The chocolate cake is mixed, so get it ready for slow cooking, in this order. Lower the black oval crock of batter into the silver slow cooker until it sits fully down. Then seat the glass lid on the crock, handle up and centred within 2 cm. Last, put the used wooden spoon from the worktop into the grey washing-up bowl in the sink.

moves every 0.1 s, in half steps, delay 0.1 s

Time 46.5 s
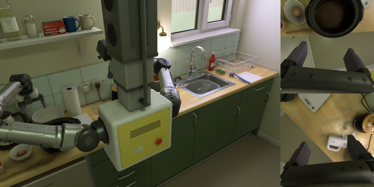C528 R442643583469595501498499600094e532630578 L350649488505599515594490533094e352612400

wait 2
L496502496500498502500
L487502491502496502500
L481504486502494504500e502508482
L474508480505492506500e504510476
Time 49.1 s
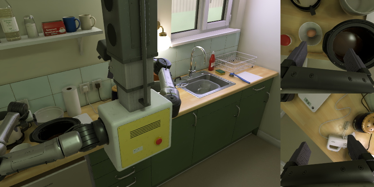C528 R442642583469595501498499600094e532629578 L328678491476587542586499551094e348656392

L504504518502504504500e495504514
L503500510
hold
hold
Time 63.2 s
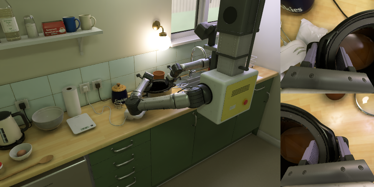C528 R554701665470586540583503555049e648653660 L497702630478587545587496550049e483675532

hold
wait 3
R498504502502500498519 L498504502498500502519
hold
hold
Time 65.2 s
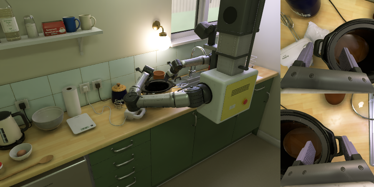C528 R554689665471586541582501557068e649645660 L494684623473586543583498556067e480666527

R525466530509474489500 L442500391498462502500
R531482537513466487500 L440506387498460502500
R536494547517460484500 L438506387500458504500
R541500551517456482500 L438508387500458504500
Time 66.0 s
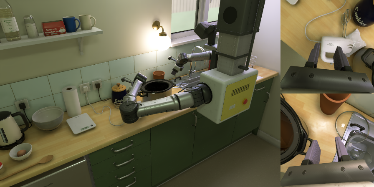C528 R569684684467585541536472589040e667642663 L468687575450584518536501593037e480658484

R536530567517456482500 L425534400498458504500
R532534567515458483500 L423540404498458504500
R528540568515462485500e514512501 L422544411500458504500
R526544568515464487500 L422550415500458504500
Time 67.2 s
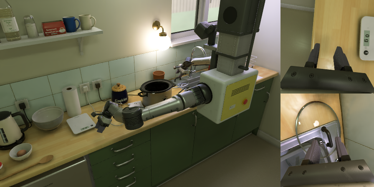C528 R585710725463585538456448573040e669655663 L416721520450580467446500584037e484658472

R503508512502494498500 L483516485500490502500
L494506497
L500502502500500500500
L500500502
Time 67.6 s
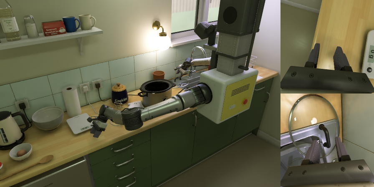C528 R586711726463585537454448572040e668656663 L414723518451580465442500581037e484659473

hold
hold
hold
R504500498 L502500502
hold
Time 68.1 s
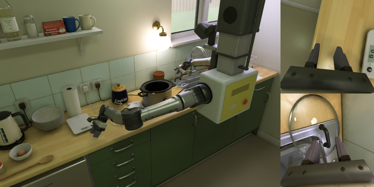C528 R586711726463585537454448572040e669655663 L414723519451580465442500582037e484659473

hold
hold
R501506506
R501514512500502500500
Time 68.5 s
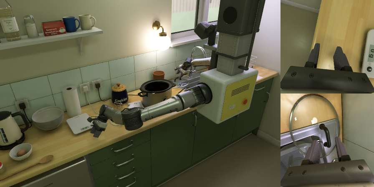C528 R586711726463585537454448572040e669656663 L414723519451580465442500582037e484659473

R502526520500504500500
R498534526500504500500
R494536525
R492534519500502500500
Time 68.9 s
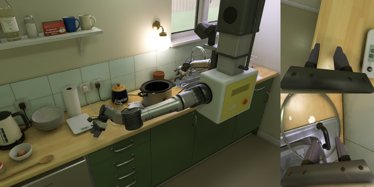C528 R586718731464585538455448573040e663660662 L414723519451580465442500582037e484659473

R491526513
R493520509500500500460
R497510506
hold
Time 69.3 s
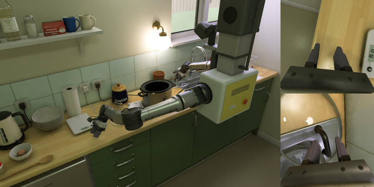C528 R584723733464585538456448573030e659664661 L414723519451580465442500582037e484659473

hold
hold
hold
hold
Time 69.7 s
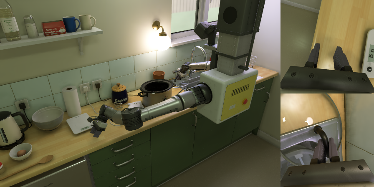C528 R584723733463585538456448573012e659664661 L414723519451580465442500582037e484659473

hold
R500498498
R500488496
R501472494
R505442491
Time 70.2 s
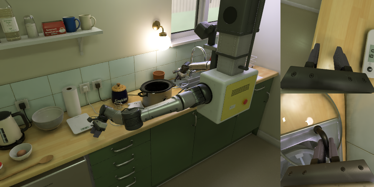C528 R585719732464585538455449573012e660662662 L414723518451580465442500582037e484659473

R511414487
R514394481
R514384475 L500500502
R507384469e540434500
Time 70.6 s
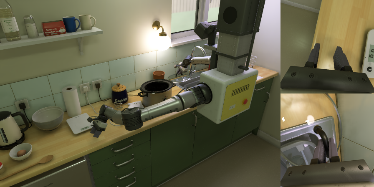C528 R588697727464585538456448573012e670651663 L414723519451580465442500582037e484659473

R498388460e532434497
R481398443
R464416429
R444440417
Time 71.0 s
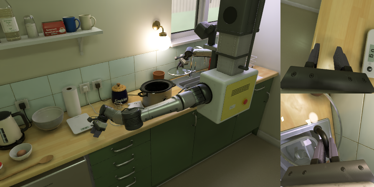C528 R584680716464585538456448573012e674638662 L414723519451580465442500582037e484659473

R432462410
R426482408
R424492410
R424498410e443482493
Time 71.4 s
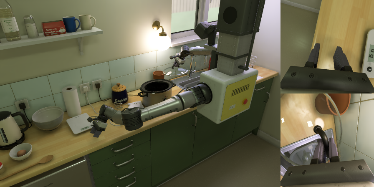C528 R567675694464585538456448573012e665634662 L414723519451580465442500582037e484659473

R424498410e435480490
R424498410 Le498496502
R424498410
R424498412
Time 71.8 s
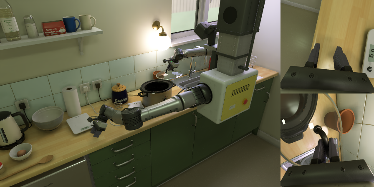C528 R552675677464585538456448573012e650631659 L414722519451580465442500582037e484659473

R424500410500498500500
R424498410
R424498412
R431498420500498502500
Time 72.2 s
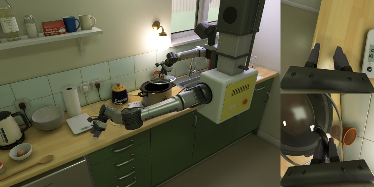C528 R535676658464585538456448573012e633630653 L414723519451580465442500582037e484659473

R444500433
R462498453
R475496472
R489496489
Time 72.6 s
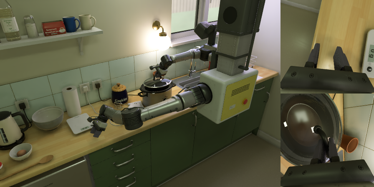C528 R526676646463585538455448573012e623630647 L414723519451580465442500582037e484659473

hold
hold
hold
R500510500
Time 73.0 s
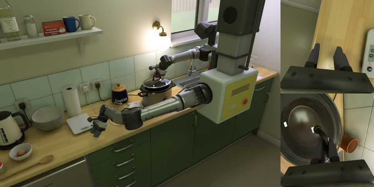C528 R526676646463585538455448573012e622630647 L414723519451580465442500582037e484659473

R500522500
R500530500502502500500
R500532500
R500528500500500498500
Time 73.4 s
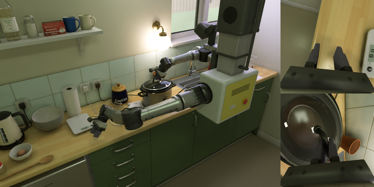C528 R526683646463584539456447573012e622633648 L414723519451580465442500582037e484659473

R500520500500500498526
R498508500500500500500
hold
R500504498
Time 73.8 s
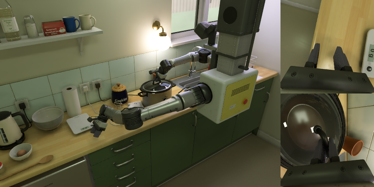C528 R526685646463585538456448573020e621635648 L414723519451580465442500582037e484659473

hold
hold
R502500498
R505490493
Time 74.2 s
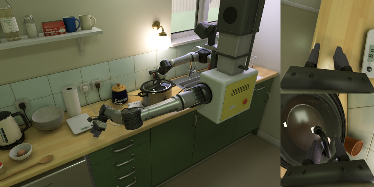C528 R526685646464585539455448573038e621635648 L414723519451580465442500582037e484659473

R513474489500502500500
R531452483498508504500
R548438478495516509540e541454512
R571444488489534515540
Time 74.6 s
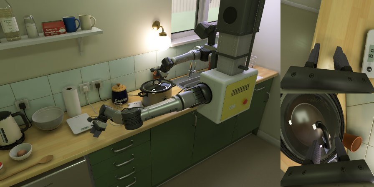C528 R532676642463584540462448576038e626628649 L414723519451580465442500582037e484659473

R588458500484554524540
R599472509481568532540
R604478515479574534540
R606482517477576534537
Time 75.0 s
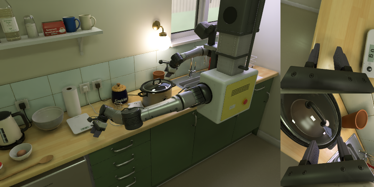C528 R555668644466582546519458589061e643625656 L414723519451580465442500582037e484659473

R608482518477576536500
R608484518479576536500e592504518
R606484517479576534500e589502512
R598484515479570530500e583508509
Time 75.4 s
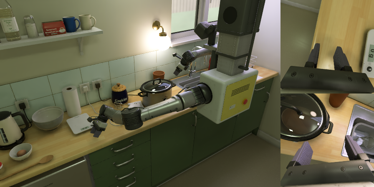C528 R576665647470581550567481572084e663627660 L414723519451580465442500582037e484659473

R587486512480562528500e575508503
R565490510488546521500
R541494506493528513500
R516498503494514505500
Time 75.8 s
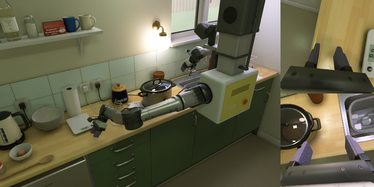C528 R590662650474582551590500545084e676628660 L414723519451580465442500582037e484659473

R504500502
hold
hold
hold
B500505500
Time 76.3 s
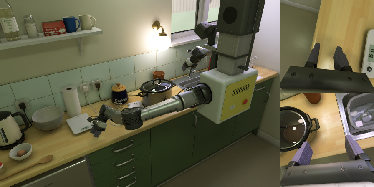C528 R590663650475582551590500544084e676628660 L414723519451580465442500582037e484659473

B500514500
B500526500
B500536500
B500545500
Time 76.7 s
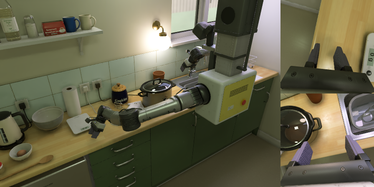C528 R582663645475582551590500544084e668628655 L406723514451580465442500582037e475659468

B500553500
B500559501
B500564501
B500566500
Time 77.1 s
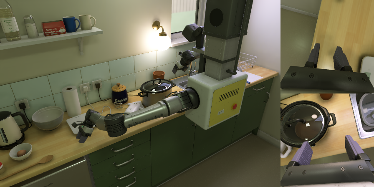C528 R564663633475582551590500544084e646628642 L387723502451580465442500582037e454659455

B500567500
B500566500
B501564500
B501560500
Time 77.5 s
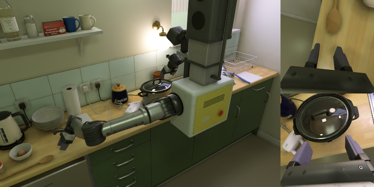C528 R535663616475582551590500544084e621628627 L359723485451580465442500582037e429659440

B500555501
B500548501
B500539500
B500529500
